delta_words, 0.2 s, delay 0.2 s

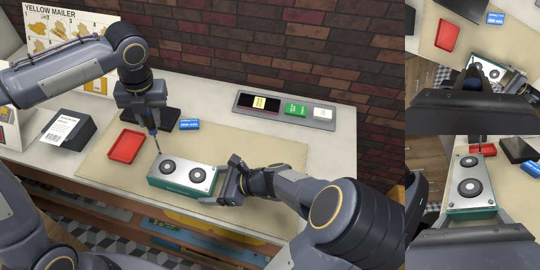R -13 716 373, -77 58 26, 32 0 95, 90. L -155 521 454, 0 100 0, 100 0 1, 29. Base. Camera 1542, -3 79 61, 100 4 0

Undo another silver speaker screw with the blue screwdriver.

R left 1 down 1 tipaway 0 close 10 L right 1 down 1 near 2 ccw 48 close 28 B500500500
